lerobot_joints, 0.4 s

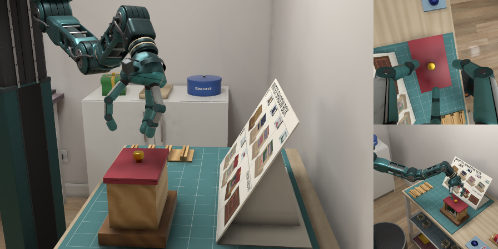R joints 31 67 55 -6 -76 163, 622 -388 229, -5 -30 -95, -93 36 -6, 79, tips 0 -48 152, 41 24 152, -41 24 152. Torso joints 654. Camera 1097 -1142 503, -41 87 -29, 91 42 -1
{"j1.pos": 31.1, "j2.pos": 67.1, "j3.pos": 54.5, "j4.pos": -6.3, "j5.pos": -75.6, "j6.pos": 163.4, "grip.pos": 53, "thumb_x.pos": 0.0, "thumb_y.pos": -47.7, "thumb_z.pos": 152.5, "index_x.pos": 41.1, "index_y.pos": 23.8, "index_z.pos": 152.4, "middle_x.pos": -41.5, "middle_y.pos": 23.9, "middle_z.pos": 152.2, "t1.pos": 653.7}

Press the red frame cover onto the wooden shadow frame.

{"j1.pos": 31.1, "j2.pos": 67.7, "j3.pos": 61.7, "j4.pos": -6.2, "j5.pos": -83.6, "j6.pos": 162.6, "grip.pos": 54, "thumb_x.pos": 0.0, "thumb_y.pos": -48.2, "thumb_z.pos": 152.5, "index_x.pos": 41.8, "index_y.pos": 24.6, "index_z.pos": 152.4, "middle_x.pos": -42.2, "middle_y.pos": 24.3, "middle_z.pos": 152.1, "t1.pos": 653.6}
